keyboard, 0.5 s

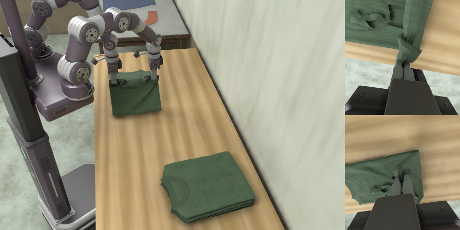R -65 964 1388, 0 100 0, 21 0 -98, 8. L -270 962 1337, 0 100 0, 20 0 -98, 6. Base. Camera 1955, 3 67 75, 100 -4 0

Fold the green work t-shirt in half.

R> a1 w1 x3 L> a1 w1 x1 B 68 118 0.0
